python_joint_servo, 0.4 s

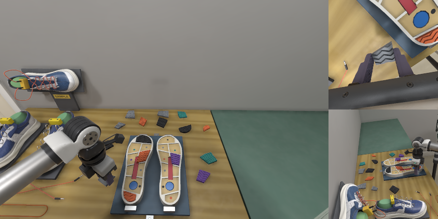R joints -78 93 81 137 81 94 -4, 559 50 876, 0 0 -100, -83 -55 0, 41. Torso joints 564. Base. Camera 249 -35 1368, 72 -32 -62, -40 -91 0
arm.servo_j([-1.355, 1.622, 1.410, 2.400, 1.420, 1.644, -0.070])
arm.gripper.move(0.041)
torso.move(0.564)
base.move(0.000, 0.000, 0.000)

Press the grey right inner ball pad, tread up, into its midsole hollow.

arm.servo_j([-1.209, 1.615, 1.390, 2.349, 1.416, 1.670, 0.423])
arm.gripper.move(0.031)
